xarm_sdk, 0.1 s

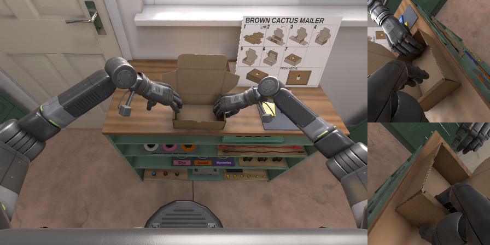R 495 -165 813, 14 13 -98, 1 99 13, 6, tips 15 38 124, 21 59 125, 4 59 125, -12 60 121, -27 61 109. L 472 76 895, 24 5 -97, 2 100 5, 96, tips 15 8 124, 21 -103 125, 4 -103 125, -12 -103 122, -28 -101 104. Base. Head 0 55. Camera 75 -1 1399, 55 0 -83, 0 -100 0
right.set_servo_cartesian([495.3, -165.1, 812.9, 172.3, 8.0, 178.2])
right.set_gripper_position(55)
right.move_thumb(14.8, 37.6, 123.9)
right.move_index(21.1, 59.0, 125.4)
right.move_middle(3.8, 58.7, 125.1)
right.move_ring(-12.0, 60.0, 121.0)
right.move_little(-27.2, 61.4, 109.1)
left.set_servo_cartesian([472.0, 75.9, 895.0, 176.8, 14.0, 178.3])
left.set_gripper_position(850)
left.move_thumb(15.0, 8.5, 124.0)
left.move_index(20.9, -102.5, 125.3)
left.move_middle(4.2, -102.7, 124.9)
left.move_ring(-12.3, -102.9, 121.8)
left.move_little(-28.0, -100.9, 104.2)
base.move(0.0, 0.0, 0.0)
head.move(0.0, 55.0)

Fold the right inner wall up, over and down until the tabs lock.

right.set_servo_cartesian([512.0, -193.1, 811.6, 178.4, 8.0, 179.0])
right.set_gripper_position(1)
right.move_thumb(13.9, 41.3, 122.4)
right.move_index(21.1, 56.1, 124.4)
right.move_middle(3.8, 54.7, 124.0)
right.move_ring(-11.9, 59.5, 120.4)
right.move_little(-27.1, 62.2, 108.9)
left.set_servo_cartesian([472.2, 76.2, 894.6, 176.8, 14.0, 178.3])
left.set_gripper_position(846)
left.move_thumb(14.9, 8.6, 124.7)
left.move_index(20.9, -102.2, 125.0)
left.move_middle(4.2, -103.2, 125.1)
left.move_ring(-12.2, -103.1, 121.8)
left.move_little(-28.3, -102.2, 103.4)
base.move(-0.1, 0.0, 0.0)
